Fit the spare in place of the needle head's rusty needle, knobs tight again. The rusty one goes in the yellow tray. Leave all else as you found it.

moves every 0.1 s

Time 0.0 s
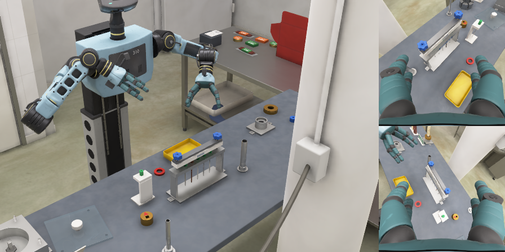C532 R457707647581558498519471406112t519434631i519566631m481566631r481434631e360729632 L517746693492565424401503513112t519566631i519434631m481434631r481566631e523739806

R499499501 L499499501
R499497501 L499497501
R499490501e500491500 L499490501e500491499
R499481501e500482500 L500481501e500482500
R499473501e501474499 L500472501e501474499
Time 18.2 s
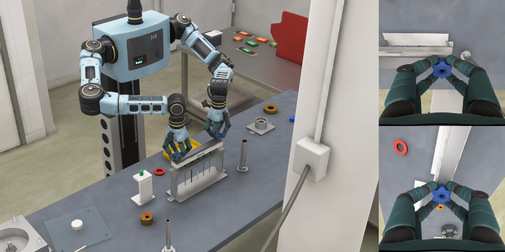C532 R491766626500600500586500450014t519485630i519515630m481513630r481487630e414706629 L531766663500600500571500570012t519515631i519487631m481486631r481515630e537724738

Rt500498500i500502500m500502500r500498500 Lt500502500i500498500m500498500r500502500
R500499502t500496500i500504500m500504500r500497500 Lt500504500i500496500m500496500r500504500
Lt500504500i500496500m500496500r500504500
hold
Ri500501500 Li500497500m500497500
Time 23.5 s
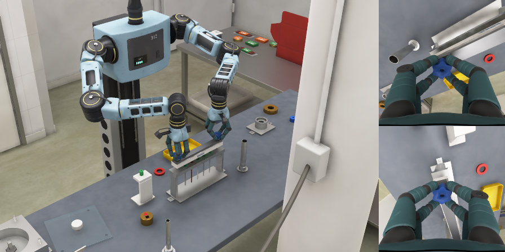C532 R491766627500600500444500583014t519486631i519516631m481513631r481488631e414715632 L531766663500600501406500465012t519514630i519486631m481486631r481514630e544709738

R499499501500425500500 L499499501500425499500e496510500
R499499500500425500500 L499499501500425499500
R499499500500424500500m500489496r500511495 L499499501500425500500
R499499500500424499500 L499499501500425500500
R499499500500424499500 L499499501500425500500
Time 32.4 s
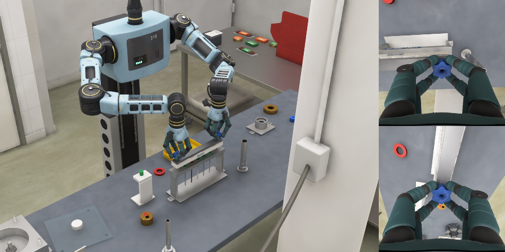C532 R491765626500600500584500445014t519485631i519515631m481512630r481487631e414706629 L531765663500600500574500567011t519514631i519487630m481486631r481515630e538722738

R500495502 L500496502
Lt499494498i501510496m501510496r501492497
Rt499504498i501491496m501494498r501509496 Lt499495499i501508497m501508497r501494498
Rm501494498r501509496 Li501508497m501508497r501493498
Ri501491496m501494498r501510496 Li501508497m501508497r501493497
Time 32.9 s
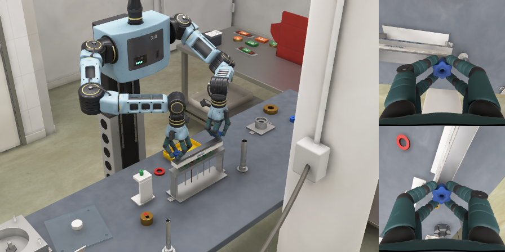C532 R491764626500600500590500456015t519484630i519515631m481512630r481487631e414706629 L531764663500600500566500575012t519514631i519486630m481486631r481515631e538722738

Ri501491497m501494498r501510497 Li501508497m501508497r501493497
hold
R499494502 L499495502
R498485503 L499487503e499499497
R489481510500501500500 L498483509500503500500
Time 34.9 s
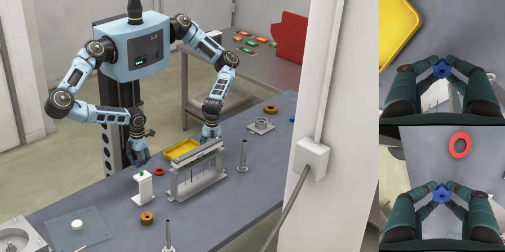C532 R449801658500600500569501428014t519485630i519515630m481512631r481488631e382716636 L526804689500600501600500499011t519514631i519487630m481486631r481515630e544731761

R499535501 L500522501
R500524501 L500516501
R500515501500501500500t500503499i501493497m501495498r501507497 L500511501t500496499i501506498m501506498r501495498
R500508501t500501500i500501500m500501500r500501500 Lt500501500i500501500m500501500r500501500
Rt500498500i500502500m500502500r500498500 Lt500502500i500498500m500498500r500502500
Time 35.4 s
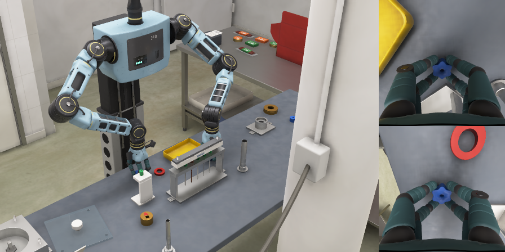C532 R449812658500600500567500426016t519484630i519516631m481513631r481487631e385721637 L526812689500600500600500496012t519515631i519486631m481486631r481516631e542733760

Rt500496500i500504500m500504500r500496500 Lt500504500i500496500m500496500r500504500
Rt500488500i500510500m500513500r500486500 Lt500510500i500489500m500489500r500510500
Rt499484501i500514500m500518500r500482500 L500500501500501500500t500520500i500479500m500479500r500520500
Rt499489501i500510500m500513500r500486500 Lt500516500i500483500m500484500r500515500
Rt500496500i500505500m500506500r500494500 Lt500509500i500490500m500490500r500509500
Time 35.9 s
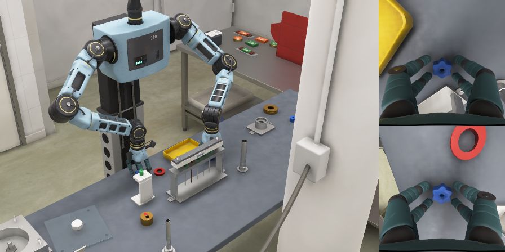C532 R449812658500600500567500426042t519470631i519528631m481528631r481472631e385721637 L526812689500600500600500495046t519532631i519470631m481470631r481531631e542733760

Rt500501500 Lt500501500
hold
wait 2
R500489501 L500489501
R500477501 L500477501
R500459501 L500460501
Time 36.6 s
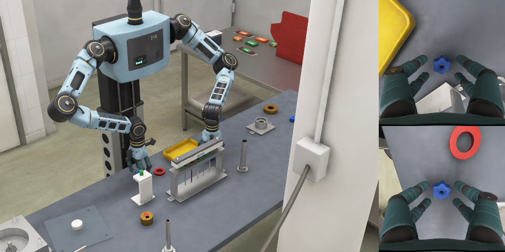C532 R449807658500600500567500426042t519471631i519529631m481529631r481471631e384720636 L526807689500600500600500495050t519533631i519467631m481467631r481533631e543732761

R499446501e488476495 L500446501499502500500
R499435501500500500500e487472495 L503435502498508502500
R500429501e488470495 L507430503496516504500
R501426501 L513429505493528506500
R504427500 L518431506490538507500
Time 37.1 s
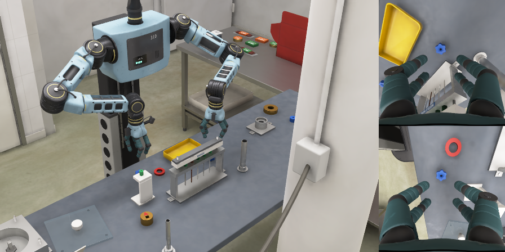C532 R449779658501600500567499426042t519471631i519529631m481529631r481471631e378708635 L529780690495600494596503473050t519533631i519467631m481467631r481533631e551723766

R516433497 L520435506487543507500
R532443494 L520441506486542506500
R551462490 L517452505488535505500
R563480487 L513465504490526503500
R571494485 L508479502494516502500
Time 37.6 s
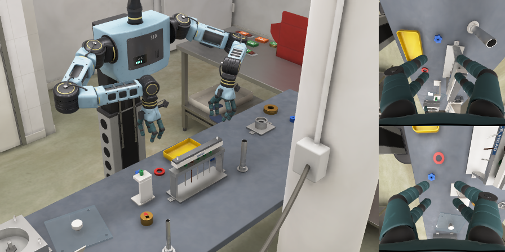C532 R467761654500600500567500426042t519471631i519529631m481529631r481471631e391706630 L536759691482597483570500429050t519533631i519467631m481467631r481533631e556713776

R573500485
R573502485
R572503486
R569503486
R565503487
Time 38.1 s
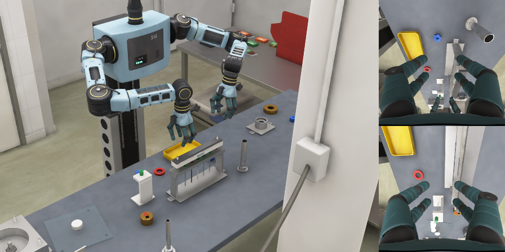C532 R497762648499600501567502426042t519471631i519529631m481529631r481471631e420709631 L537757691481597483567500426050t519533631i519467631m481467631r481533631e556712777

R554502489
R540502492
R523501495
hold
hold
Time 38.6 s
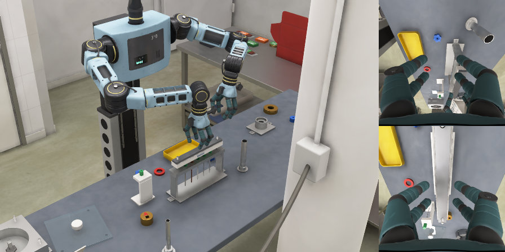C532 R511763645499600500567501426042t519471631i519529631m481529631r481471631e435708636 L537757692481597483567500426050t519533631i519467631m481467631r481533631e556712777

hold
hold
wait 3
R498500500 L498500500
hold
hold
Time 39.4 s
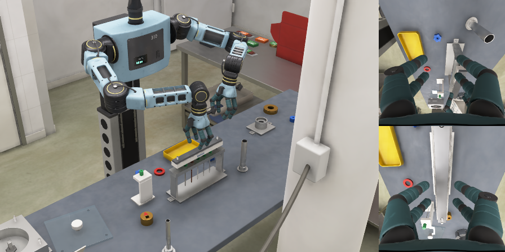C532 R511763645500600500567500426042t519471631i519529631m481529631r481471631e434708636 L536757691481597483567500426050t519533631i519467631m481467631r481533631e556712777

hold
R499506500
R499512500
R499516500
R499516500
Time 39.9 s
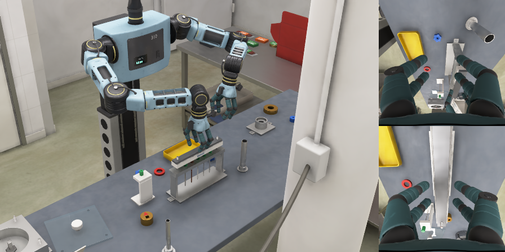C532 R511767644500600500567500426042t519471631i519529631m481529631r481471631e435709636 L536757691481597483567500426050t519533631i519467631m481467631r481533631e556712777

R499515500
R499512500
R499508501
hold
hold
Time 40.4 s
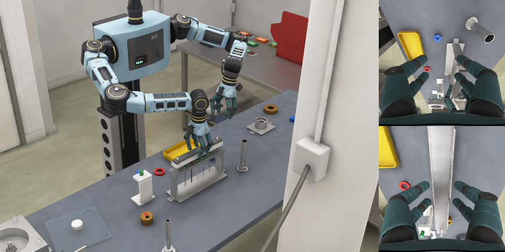C532 R511771644500600500567500426042t519471631i519529631m481529631r481471631e435711637 L536757691481597483567500426050t519533631i519467631m481467631r481533631e556712777

Rt500505500i500495500m500495500r500505500
hold
Rt500505500m500495500r500505500
Rt500505500i500495500m500495500r500505500
Rt500505500i500495500m500495500r500505500
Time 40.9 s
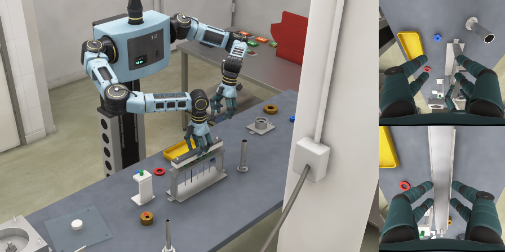C532 R511771644500600500567500426030t519477631i519524631m481523631r481476631e435711637 L536757691481597483567500426050t519533631i519467631m481467631r481533631e556712777

Rt500505500m500495500r500505500
Rt500505500i500496500m500495500r500505500
Rt500505500i500496500m500495500r500505500
Rt500500499i500495500m500500499r500506500
Rt500505498i500493498m500493498r500508498
Rt500515494i500479491m500478491r500522490
Rt500524489i500466482m500465482r500535481
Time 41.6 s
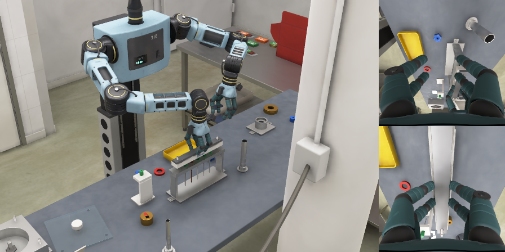C532 R511771645500600500567500426021t519482631i519519631m481518631r481482631e435711637 L536757691481597483567500426050t519533631i519467631m481467631r481533631e556712777

Rt500526487i500463478m500463478r500538477
Rm500463478
Rr500536478
Rt500524488
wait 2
R499493500
R499486500
R499480500500501499500
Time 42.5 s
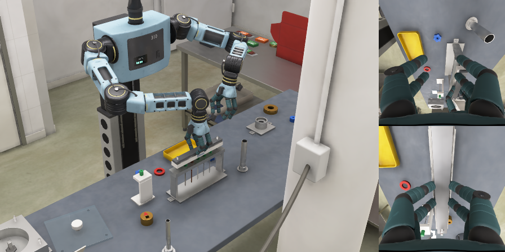C532 R511770644500600500567500426019t519483630i519518631m481518631r481483631e435711637 L537757691481597483567500426050t519533631i519467631m481467631r481533631e556712777

R498476501
R495472504
R490469509
R476476524
R462488538
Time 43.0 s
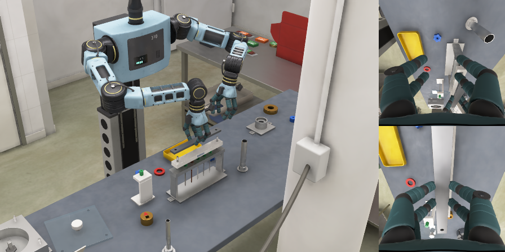C532 R508759647501600500566500425019t519483630i519518631m481518631r481483631e432707634 L537757691481597483567500426050t519533631i519467631m481467631r481533631e556712777

R454509546
R454529545
R467551532
R481567518
R493576508
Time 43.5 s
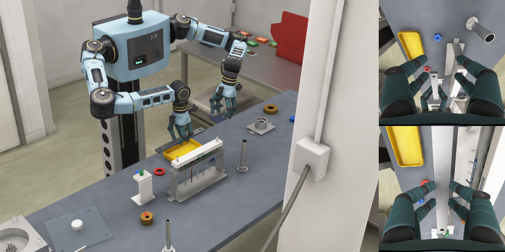C532 R493774662501600500566499425019t519483630i519518631m481518631r481483631e422714633 L536757691481597483567500426050t519533631i519467631m481467631r481533631e556712777

R497578503
R498576502
R498571501
R498557502
R498541501
